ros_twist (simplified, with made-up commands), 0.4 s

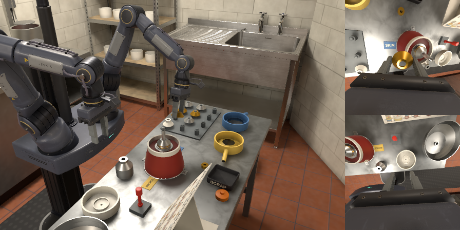R 402 -229 316, 0 0 -100, 1 -100 0, 40. L 479 177 211, 0 -29 -96, 1 -96 29, 57. Base. Camera 977 -809 839, -41 77 -50, 88 47 -1

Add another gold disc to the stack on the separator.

right_twist: {linear: {x: 0.000, y: -0.001, z: 0.000}, angular: {x: 0.00, y: 0.00, z: 0.00}}
right_gripper: {position: 0.040}
left_twist: {linear: {x: -0.019, y: -0.248, z: 0.007}, angular: {x: -0.11, y: 0.00, z: 0.00}}
left_gripper: {position: 0.052}
cmd_vel: {linear: {x: 0.000, y: 0.000}, angular: {z: 0.000}}
